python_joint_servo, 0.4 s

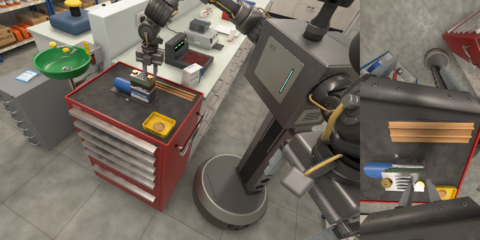R joints 119 20 -126 89 -65 27 89, 582 -220 1047, 0 0 -100, -92 39 0, 34. L joints -13 141 19 99 -78 48 120, 420 478 1256, 0 0 -100, 0 -100 0, 110. Torso joints 754. Camera 664 564 1576, -22 -66 -72, -97 21 10
right.servo_j([2.071, 0.353, -2.204, 1.548, -1.136, 0.479, 1.550])
right.gripper.move(0.034)
left.servo_j([-0.229, 2.458, 0.334, 1.732, -1.369, 0.838, 2.086])
left.gripper.move(0.110)
torso.move(0.754)

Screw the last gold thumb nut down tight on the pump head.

right.servo_j([2.084, 0.351, -2.224, 1.559, -1.112, 0.484, 0.594])
left.servo_j([-0.228, 2.459, 0.334, 1.731, -1.370, 0.839, 2.084])
